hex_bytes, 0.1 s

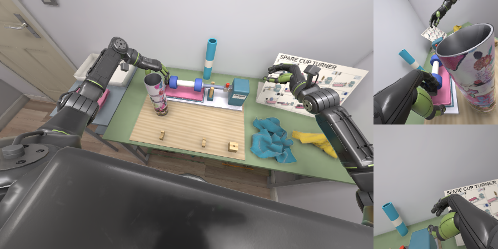R 349 408 458, -58 55 60, 61 -19 77, 29, tips 15 25 125, 24 68 126, 6 69 125, -10 41 66, -21 39 59. L -138 514 522, 18 98 -8, -97 16 -20, 49, tips 15 -15 125, 24 -79 126, 6 -79 125, -13 -79 121, -22 -39 59. Base. Head 14 62. Camera 1400, 0 88 47, 100 0 0

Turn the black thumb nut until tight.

800800800800800800B2F80080080080080080080080080080080080080080080081E8037D98008008007B1800800800800800800800800800800800800800800800800800800800800
